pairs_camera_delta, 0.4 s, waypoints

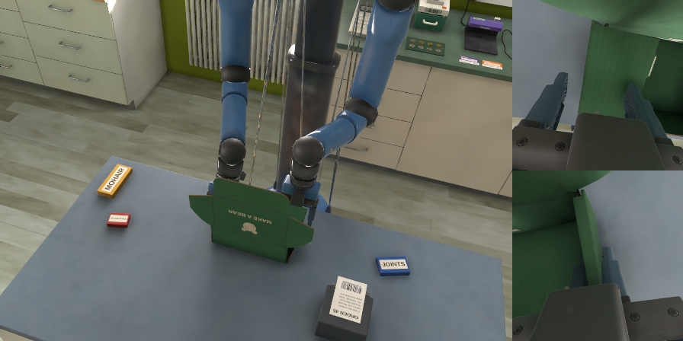R -107 154 1404, -18 94 30, -95 -24 19, 13. L 110 131 1306, -8 81 59, -95 -24 19, 70. Base. Camera 1133, 4 -71 -71

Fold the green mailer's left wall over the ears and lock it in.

R: position x=-4 y=+8 z=+5 rotation rx=-1.2 ry=-0.2 rz=+0.2 grip=-6 | L: position x=-22 y=+42 z=+42 rotation rx=-4.2 ry=-1.2 rz=+0.9 grip=-22 | base forward=+0 left=+0 turn_left=+0.0
